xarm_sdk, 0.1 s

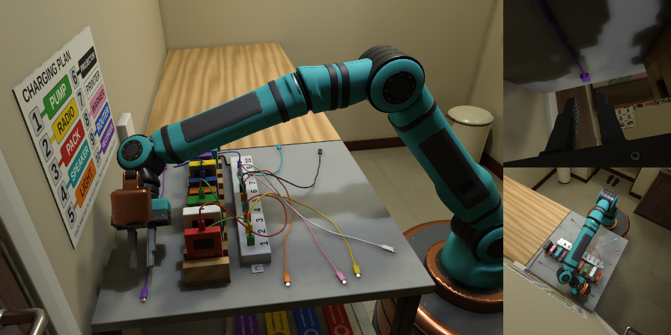R 956 206 850, 0 81 -58, -100 0 0, 22. Base. Camera 774 773 1399, -6 -85 -53, -99 10 -4
arm.set_servo_cartesian([955.9, 205.7, 849.6, 179.8, 54.3, -90.4])
arm.set_gripper_position(170)
base.move(0.0, 0.0, 0.0)

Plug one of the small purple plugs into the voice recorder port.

arm.set_servo_cartesian([955.9, 220.8, 838.1, 179.8, 54.2, -90.4])
base.move(-0.1, 0.0, 0.0)
